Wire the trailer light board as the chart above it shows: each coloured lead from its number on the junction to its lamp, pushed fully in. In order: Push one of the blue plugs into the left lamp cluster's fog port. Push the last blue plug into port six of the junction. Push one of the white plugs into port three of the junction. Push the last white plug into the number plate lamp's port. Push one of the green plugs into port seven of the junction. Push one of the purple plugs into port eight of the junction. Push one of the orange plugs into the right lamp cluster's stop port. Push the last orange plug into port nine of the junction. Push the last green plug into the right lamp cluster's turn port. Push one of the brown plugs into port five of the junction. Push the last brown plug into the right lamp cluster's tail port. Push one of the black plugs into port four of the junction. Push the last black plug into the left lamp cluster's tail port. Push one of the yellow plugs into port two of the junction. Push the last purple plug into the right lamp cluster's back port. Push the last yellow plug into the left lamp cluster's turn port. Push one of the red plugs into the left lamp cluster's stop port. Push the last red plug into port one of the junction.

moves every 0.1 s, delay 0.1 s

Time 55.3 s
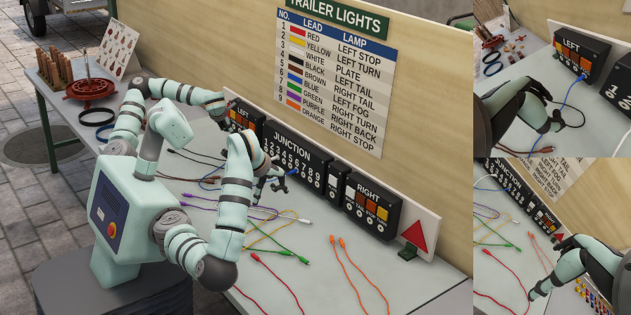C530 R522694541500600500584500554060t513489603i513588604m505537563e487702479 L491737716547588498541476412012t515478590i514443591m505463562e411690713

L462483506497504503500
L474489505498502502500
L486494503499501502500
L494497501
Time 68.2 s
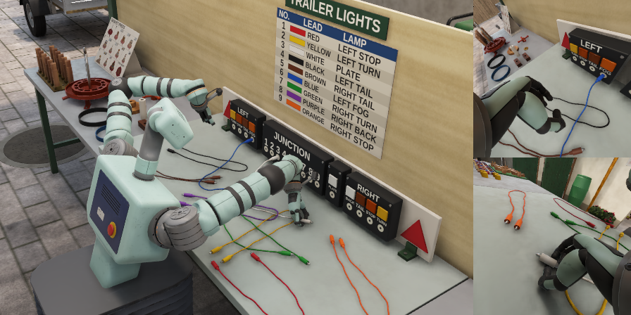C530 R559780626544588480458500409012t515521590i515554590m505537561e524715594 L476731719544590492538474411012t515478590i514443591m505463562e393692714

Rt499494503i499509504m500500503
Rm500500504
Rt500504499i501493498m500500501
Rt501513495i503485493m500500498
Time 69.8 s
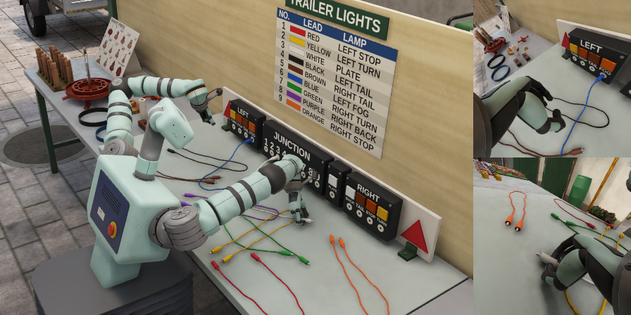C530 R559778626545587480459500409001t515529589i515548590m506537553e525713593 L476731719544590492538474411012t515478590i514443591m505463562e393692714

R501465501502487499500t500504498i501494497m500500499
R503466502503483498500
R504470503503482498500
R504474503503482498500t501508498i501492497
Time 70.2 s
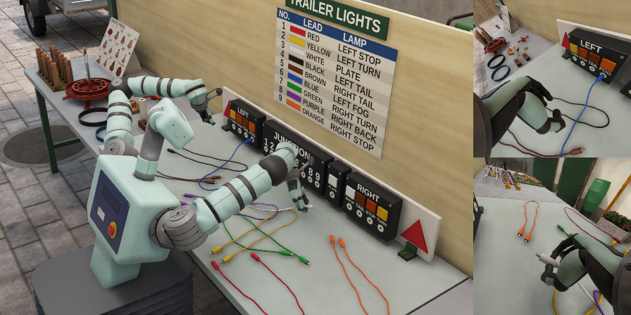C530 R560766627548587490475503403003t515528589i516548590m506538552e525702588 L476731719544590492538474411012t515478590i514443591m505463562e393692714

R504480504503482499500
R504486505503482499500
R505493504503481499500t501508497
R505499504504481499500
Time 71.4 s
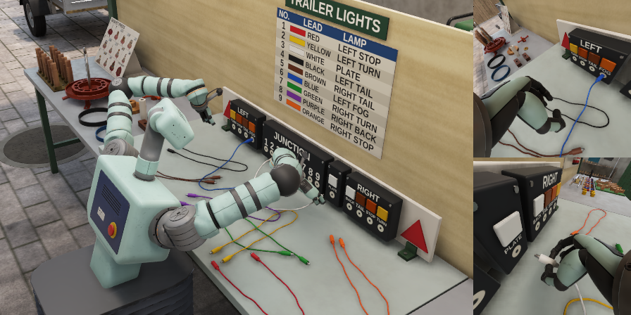C530 R571765638539583540551517415002t514528590i518548591m506538552e532702572 L476731719544590492538474411012t515478590i514443591m505463562e393692714

R510503506t503518490i504484489
R507500503
R504499502t502514493i503487492
R502499501t501509496i502491495
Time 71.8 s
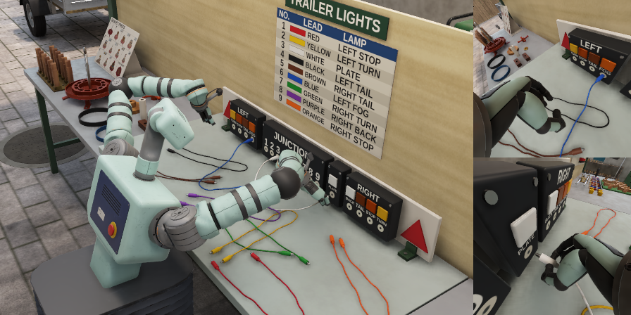C530 R576768641538583541553517417002t515528590i515548591m506538552e533705574 L476731719544590492538474411012t515478590i514443591m505463562e393692714

Rt501507497i502493496
R500498499
hold
hold
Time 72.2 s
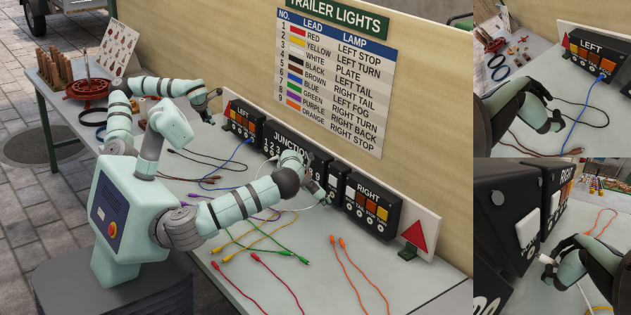C530 R577768642538583541553517417003t515528590i517548591m506538552e533705575 L476731719544590492538474411012t515478590i514443591m505463562e393692714

hold
R501499499
R502499499
R502500500
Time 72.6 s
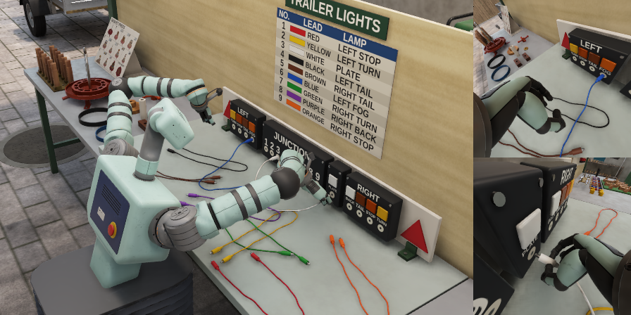C530 R577768642538583541553517417003t515528590i517548591m506538552e533706575 L476731719544590492538474411012t515478590i514443591m505463562e393692714

R503500501
R504499501
R504498501
R502497501
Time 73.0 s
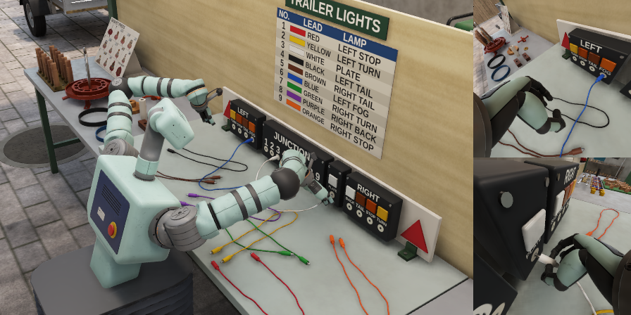C530 R579768643538583541553517417003t515528590i517548591m506538552e533707576 L476731719544590492538474411012t515478590i514443591m505463562e393692714

R501495501
Rt502509496i500490494
R501496500t503511495i501488492m500500501
Rt503513494i501487491
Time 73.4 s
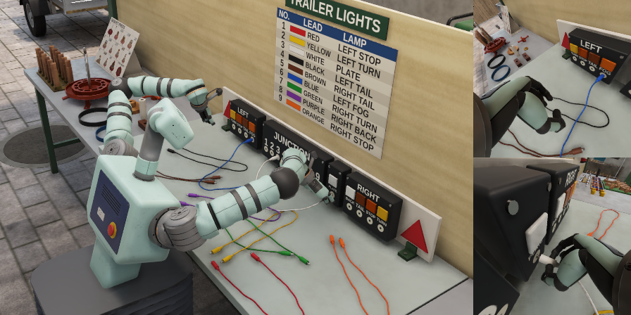C530 R579767643538583541553517417003t514528590i516548591m506538552e532706576 L476731719544590492538474411012t515478590i514443591m505463562e393692714

Rt503515493i503486491
Rt504517492i504485490
Rt504517491i503484489
hold
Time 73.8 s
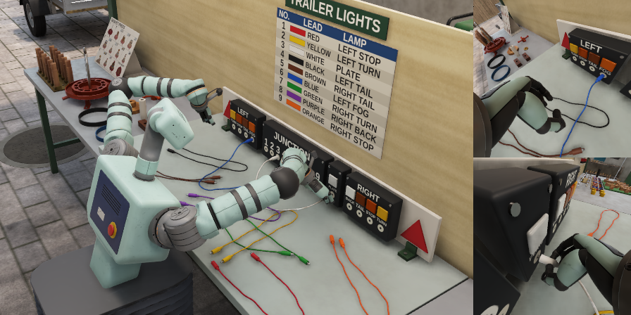C530 R580767644538583541553517417002t514528590i515548591m506538553e532706576 L476731719544590492538474411012t515478590i514443591m505463562e393692714

hold
R500498500
R500497500
R501497501
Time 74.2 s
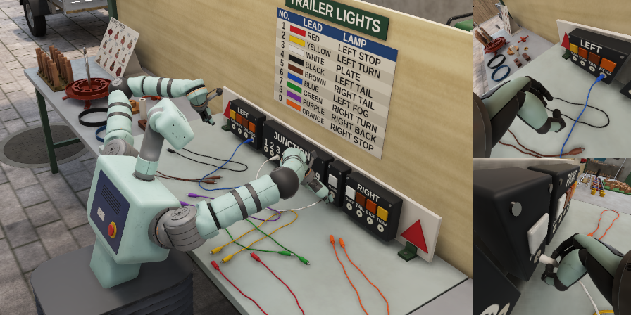C530 R579767644538583541553517417002t515528590i516548591m506538553e532706577 L476731719544590492538474411012t515478590i514443591m505463562e393692714

R502496501
R503497502
R505497503
R505498503
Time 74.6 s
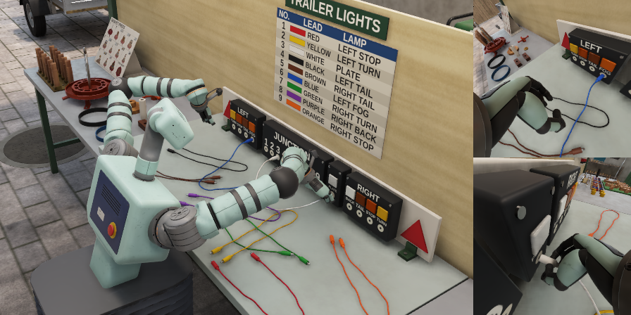C530 R580767644538583541553517417002t515528590i515548591m506538553e532706577 L476731719544590492538474411012t515478590i514443591m505463562e393692714

R504498502
R504498502
hold
R502498501
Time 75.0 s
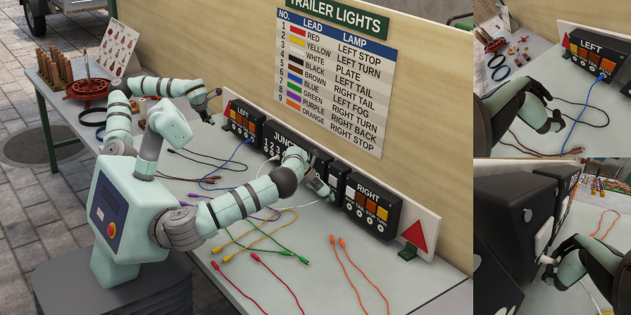C530 R581766645538583541553517417002t514528589i515548591m506538553e532707578 L476731719544590492538474411012t515478590i514443591m505463562e393692714

R500498499
R499498499
R499498499
R499498499
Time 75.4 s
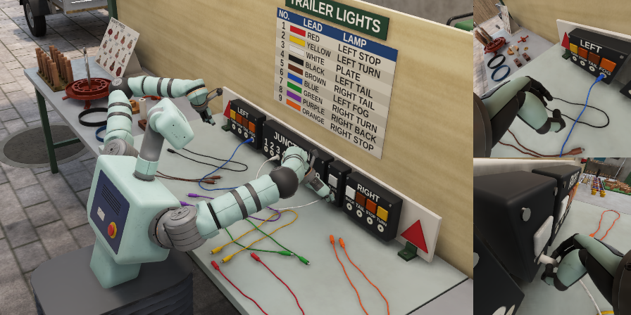C530 R581766645538583541553517417002t515528589i515548591m506538553e532707578 L476731719544590492538474411012t515478590i514443591m505463562e393692714

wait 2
Rt502509496i502491495
Rt499500500i500499500
Rt500499500i500501500
R500498499t500498500i500501500
Rt500498500i499501500
Rt500497501i499502500
Rt499492501i498510500m500499503
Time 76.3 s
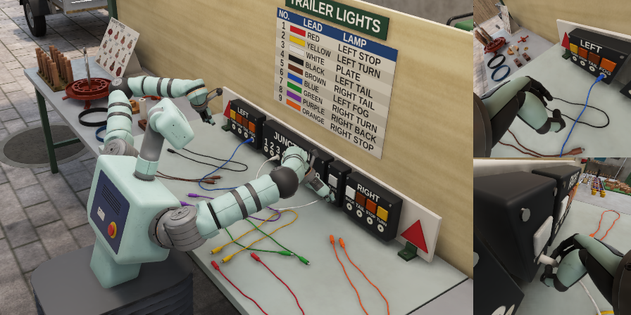C530 R580766645538583541553517417006t515526590i515550591m506538553e532706577 L476731719544590492538474411012t515478590i514443591m505463562e393692714

Rt499490501i498516499m500499506
Ri499512500m500498506
Rt499496500i499505500m500500505
Rm500500502
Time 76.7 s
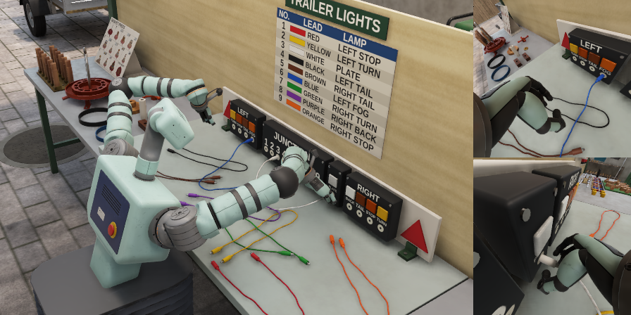C530 R580766645538583541553517417022t514516591i514564591m506536558e532706577 L476731719544590492538474411012t515478590i514443591m505463562e393692714

Rm500500503
R499497499m499500503
R499494499m499501504
R497486496500502500500
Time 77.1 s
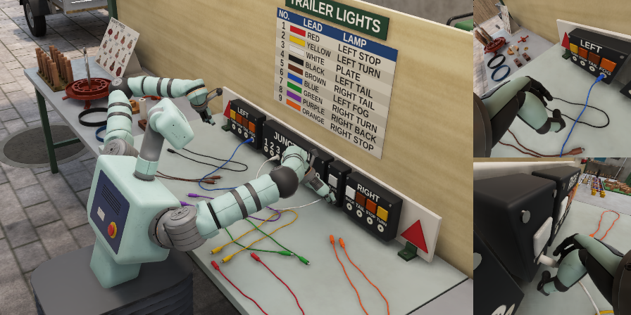C530 R580766645538583541553517417022t513515591i513564591m505536561e532706577 L476731719544590492538474411012t515478590i514443591m505463562e393692714

R493476491500505500500
R487473485499509500500m501500500
R482476477498514500500
R481483472497518500500
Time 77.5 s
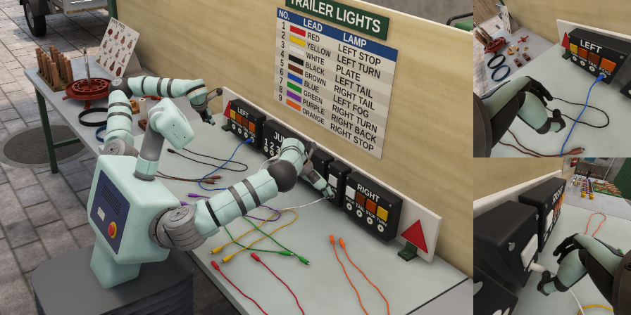C530 R576756640542583537544517412022t513515591i513564591m505537563e530700576 L476731719544590492538474411012t515478590i514443591m505463562e393692714

R482490470497520500500m500500499
R483495469497520500500
R483497469497519501500
R483498470497519501500
